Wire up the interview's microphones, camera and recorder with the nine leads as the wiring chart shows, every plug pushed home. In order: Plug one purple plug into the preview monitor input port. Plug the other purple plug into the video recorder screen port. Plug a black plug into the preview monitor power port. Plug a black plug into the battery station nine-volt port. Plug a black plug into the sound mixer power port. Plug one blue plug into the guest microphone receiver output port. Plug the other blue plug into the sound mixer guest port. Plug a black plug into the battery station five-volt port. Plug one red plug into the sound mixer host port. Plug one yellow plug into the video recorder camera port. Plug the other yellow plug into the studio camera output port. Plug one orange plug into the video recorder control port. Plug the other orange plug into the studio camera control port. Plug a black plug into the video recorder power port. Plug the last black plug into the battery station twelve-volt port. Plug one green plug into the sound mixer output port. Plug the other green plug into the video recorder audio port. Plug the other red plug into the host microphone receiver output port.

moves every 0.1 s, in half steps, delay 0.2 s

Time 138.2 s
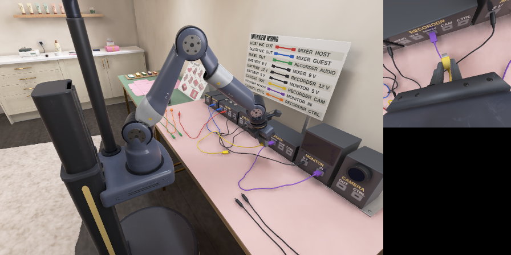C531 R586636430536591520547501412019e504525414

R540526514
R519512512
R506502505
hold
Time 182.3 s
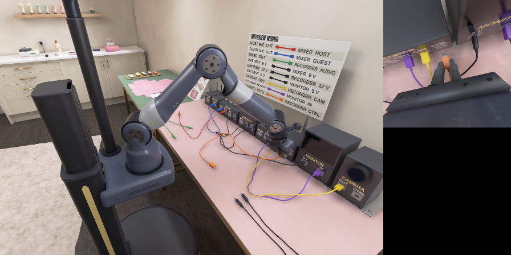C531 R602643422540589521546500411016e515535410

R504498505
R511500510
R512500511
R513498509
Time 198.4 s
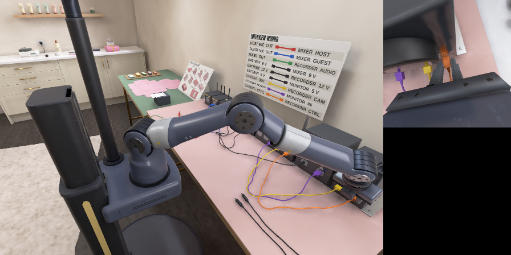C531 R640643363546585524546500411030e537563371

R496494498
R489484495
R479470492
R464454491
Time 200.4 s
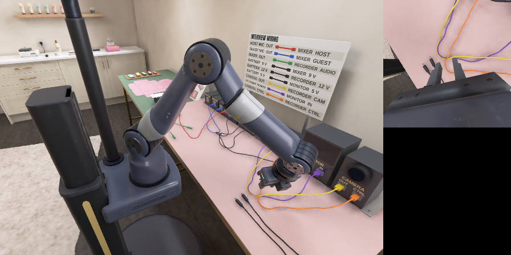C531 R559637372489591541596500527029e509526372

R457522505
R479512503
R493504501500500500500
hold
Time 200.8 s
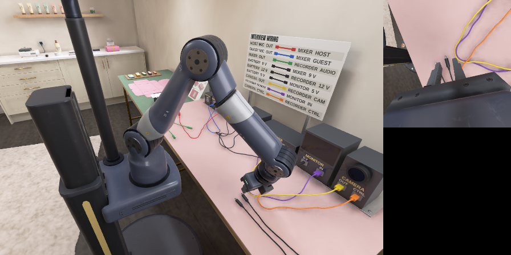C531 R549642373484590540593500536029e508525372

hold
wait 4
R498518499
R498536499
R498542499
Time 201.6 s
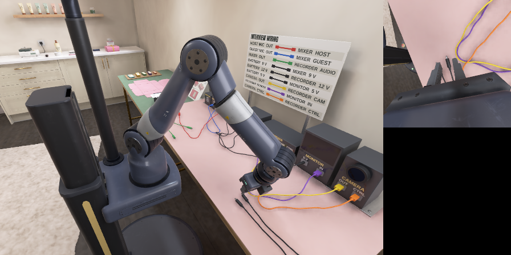C531 R549644373485591539593500536029e508526372

R498538499
R497528501
R497518501
R498510499
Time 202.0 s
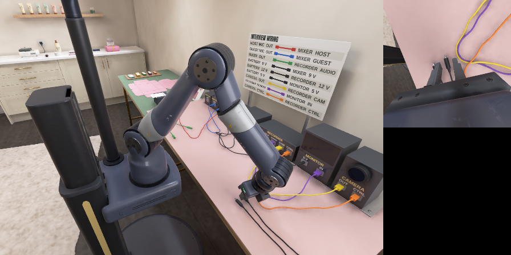C531 R548652373484590540593500536029e513530370

R500506500
R500504500
hold
hold
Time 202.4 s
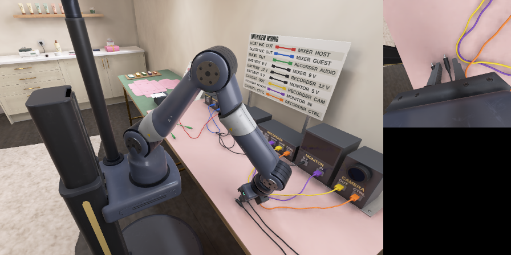C531 R548653373484590540593500536029e514531369

R500498500498500499471
R500496500
R499496502
hold
hold
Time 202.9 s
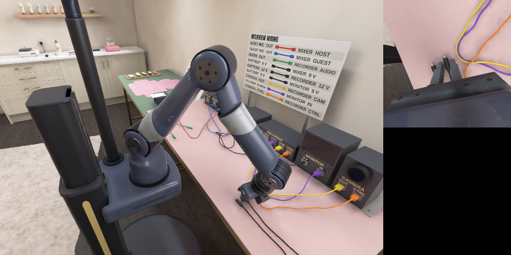C531 R548653373485591539593500536011e513531370

hold
R496480507
R491460518
R484446541498500499500
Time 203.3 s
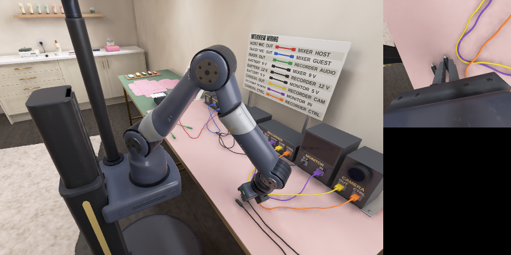C531 R548652373485591539593500536010e512530370

R474444563495500497500
R468450585491500495500
R465460599488500496500
R463468607487504495500
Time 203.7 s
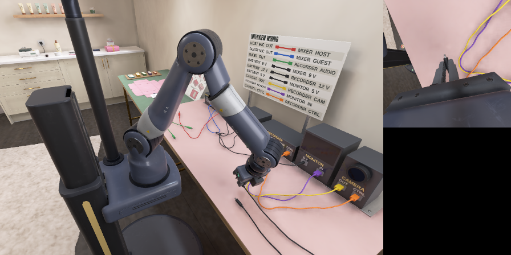C531 R544640386487593535593500536010e502520381

R464476605488512496500
R468482603490530497500
R477488598492548498500
R488490597494558499500
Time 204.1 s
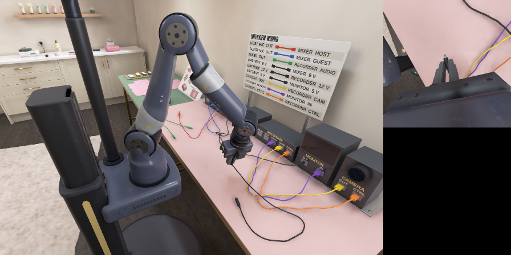C531 R536635409493596526597500526010e489512394

R508490594498560499500
R536494588501562498500
R560498576504560500500
R580502563507560499500
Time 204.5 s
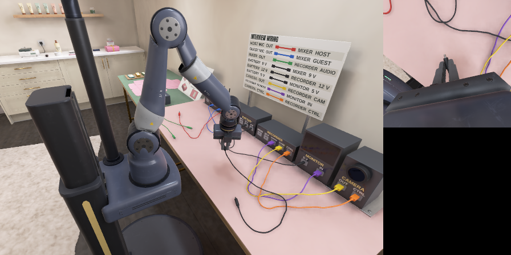C531 R538633429505597523598499482010e484511402

R591504551508562497500
R594506544509562496500
R595506542510560494500
R594512541509558491500
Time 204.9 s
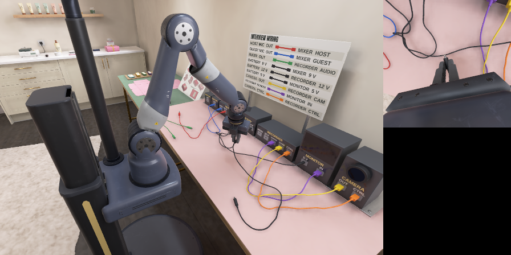C531 R556634441517596523580500441010e494515409

R592518540507556490500
R586526537505544491500
R580530536503528495500
R562528527502514496500
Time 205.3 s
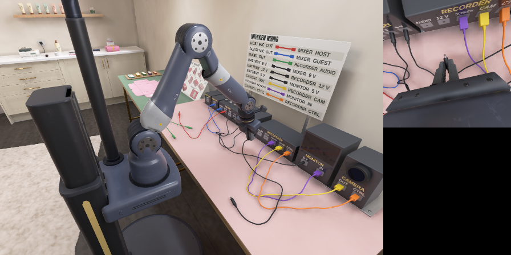C531 R576638450531593518551500414010e504523416

R541520516
R519510507
hold
hold
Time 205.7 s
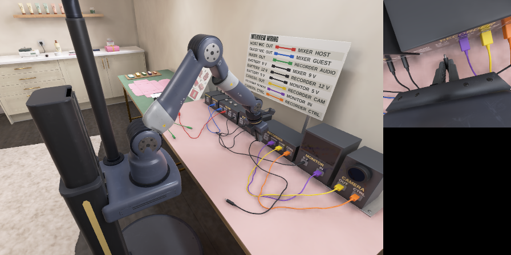C531 R586643455533593517546500411010e511529420

R499498497
hold
hold
hold
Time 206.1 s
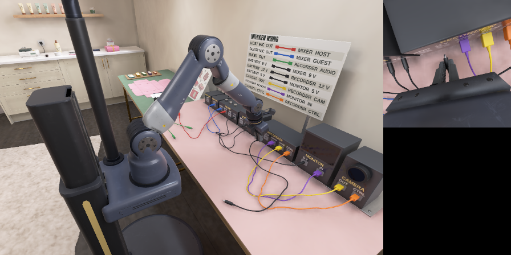C531 R586643455534593517546500411010e511529420

R499498497
hold
R499498497
hold
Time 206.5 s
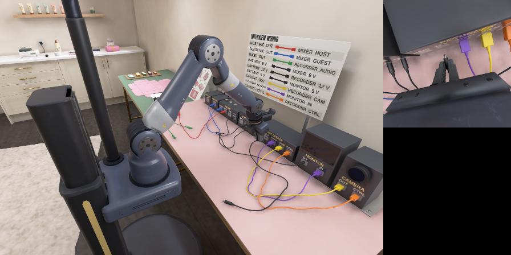C531 R586643455533593517546500411010e511529420

hold
R506498501
R512498504
R515500505
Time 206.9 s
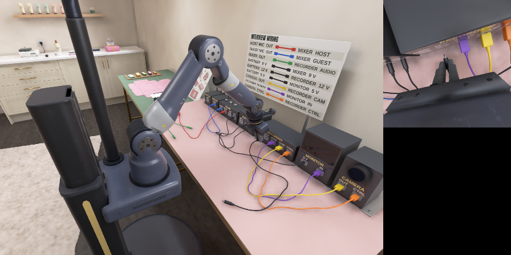C531 R586643455534593517546500411010e512529420

R514500507
R514498507
R514498507
R516498508
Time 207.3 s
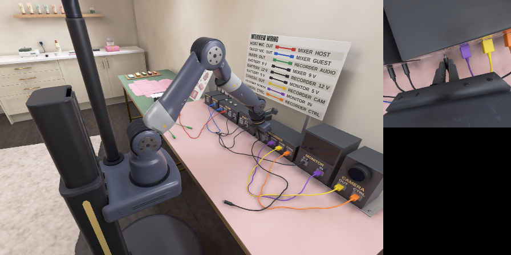C531 R590643456533593517546500411010e514531421

R518498509
R518498509
R514498507
R511498505
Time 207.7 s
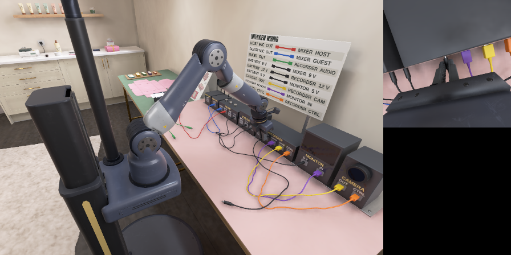C531 R592643457532593516546499411010e515533422

hold
hold
R502498501
R495498497
hold
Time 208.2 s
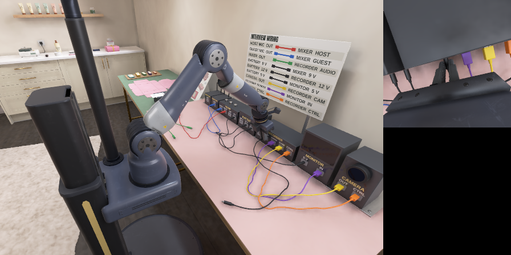C531 R592643457533593516546499411011e515533422

hold
R495498497502500501515
hold
hold
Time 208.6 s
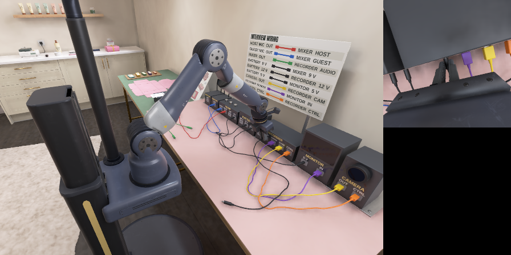C531 R592643457534593517546500411011e515533421

hold
R497496496
R494488495
R488478494
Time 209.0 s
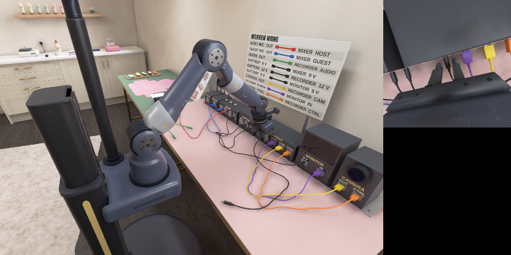C531 R592643457533593518546500411026e514532421

R477464488
R464452482
R447444471
R435442465
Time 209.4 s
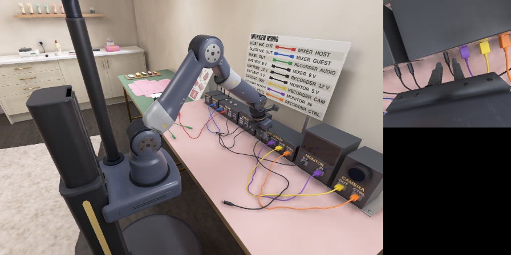C531 R587636455533593518546500411026e509527419

R433446464
R439458466
R451472473
R467482481
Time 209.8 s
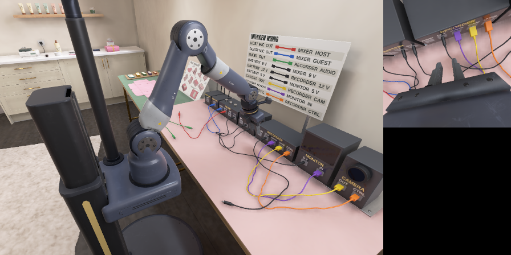C531 R573625448534592518546500411026e494516412

R482490491
hold
hold
hold
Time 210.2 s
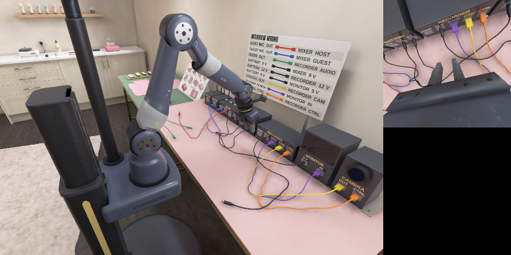C531 R568622445533593518546500411026e490514410

hold
B500499500
B500491500
B500476500
R501500494500500500500 B500461500
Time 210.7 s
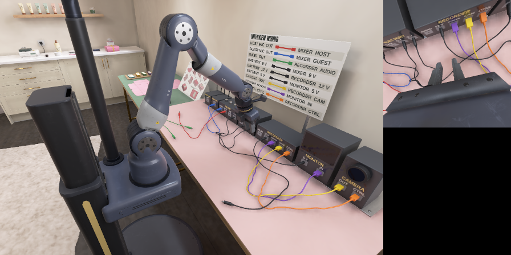C531 R569622445533593517546500411026e490514408

B501451500
B501450500
B500455500
B500467500
